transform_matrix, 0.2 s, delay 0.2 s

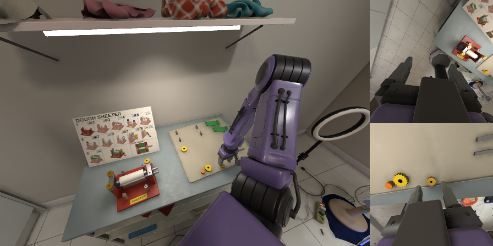R 242 -490 63, -1 0 -100, -34 -94 0, 51. L 550 301 475, 0 0 -100, 0 -100 0, 94. Base. Head -42 42. Camera 112 -57 717, 55 -50 -67, -67 -74 0
right matrix: 0.939 -0.343 -0.006 0.242 -0.343 -0.939 -0.001 -0.490 -0.005 0.003 -1.000 0.063; gripper: 0.051
left matrix: 1.000 0.000 0.000 0.550 0.000 -1.000 0.000 0.301 0.000 0.000 -1.000 0.475; gripper: 0.094
base: 0.000 0.000 0.000
head: -0.740 0.732

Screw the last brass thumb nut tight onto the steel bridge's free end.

right matrix: 0.939 -0.344 -0.004 0.242 -0.344 -0.939 -0.002 -0.490 -0.003 0.003 -1.000 0.058
head: -0.739 0.732
